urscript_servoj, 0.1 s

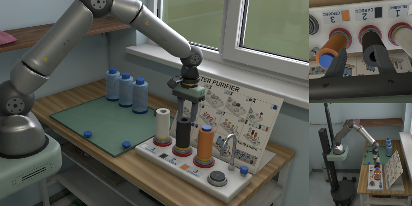R joints 23 38 -8 89 5 54 -33, 539 -273 208, -3 0 -100, -1 100 0, 49. Torso joints 574. Base. Camera -341 -938 765, 66 62 -42, 69 -72 2
servoj([0.3942, 0.6701, -0.1453, 1.5581, 0.0925, 0.9429, -0.5766])
rq_move(142)
set_torso([0.574])
set_base([0.000, 0.000, 0.0000])

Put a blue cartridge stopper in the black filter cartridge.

servoj([0.3171, 0.6108, -0.1488, 1.6866, 0.0770, 0.9038, -0.5027])
rq_move(138)
set_base([0.000, 0.000, -0.0001])
